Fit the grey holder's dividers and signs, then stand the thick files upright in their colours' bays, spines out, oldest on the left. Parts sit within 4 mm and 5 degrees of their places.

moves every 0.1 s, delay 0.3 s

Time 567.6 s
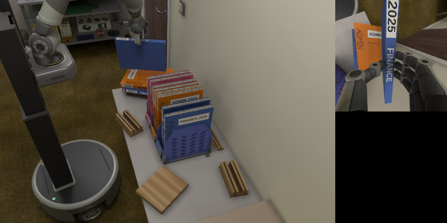C542 R461706640505593537511462592021t500473676i530516678m500517678r470517678e403580558

R497512475514500499500e517524442
R496514474514500499500e517534435
R495521470513500498500e515543430
R495530467511500499500e514553429
R495539469508500499500e513557438
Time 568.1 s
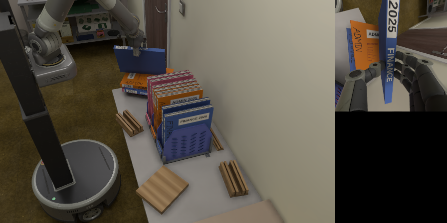C542 R459714627507581559510441580021t500473675i530517679m500517678r470517678e410587534

R495547474506500500500
R495552480505500500500
R496555484504500500500t500511497i500497500m500498500r500498500
R495554484503499500500t500505498i500501501m500501501r500502501
R495551486502499500500t500504498i500504501m500504501r500504501
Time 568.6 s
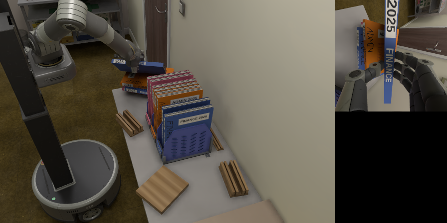C542 R457729608510568572509427568020t500472676i530515676m500515676r470515676e414611499

R496549491502500499500t500503498i500506502m500505501r500505501
R496544494502500499500t500503498i500506502m500506501r500506501
R496534496502500500500t500502498i500506501m500506501r500506501
R497523499502500500500t500501498i500513502m500512501r500511501
R498510499t500496498i500521502m500516501r500515501
